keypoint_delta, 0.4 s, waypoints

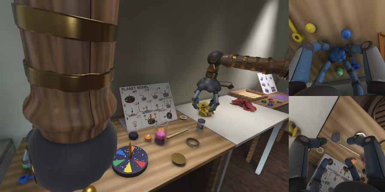R 379 315 758, 0 100 9, -95 2 -33, 90, tips 0 -55 179, 55 0 179, 0 55 179, -55 0 178. L -400 482 470, -9 99 9, 75 12 -66, 71, tips 0 46 179, 46 0 179, 0 -45 179, -46 0 179. Base. Camera 516, 1 33 94, 100 -4 0

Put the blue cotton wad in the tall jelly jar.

R500500500496501499504500502i500500500m500500500r500500500 L500500500487498511512502489t500490500i494500500m500508500r506500500 B500500500
